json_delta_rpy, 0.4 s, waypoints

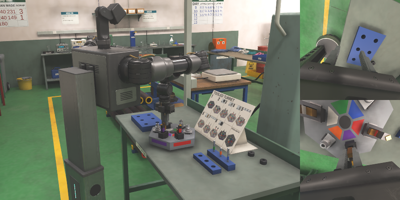R 402 -59 144, 0 0 -100, 17 -99 0, 15. L 470 401 232, 0 0 -100, 96 -27 0, 58. Base. Camera -721 -1260 751, 62 74 -27, 76 -65 -2

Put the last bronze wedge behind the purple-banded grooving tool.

{"right": {"position": {"x": -4.3, "y": -0.3, "z": -33.3}, "rotation": {"roll": 0.1, "pitch": 0.4, "yaw": 0.5}, "grip": 0.00}, "left": {"position": {"x": 0.0, "y": 0.2, "z": -0.1}}}
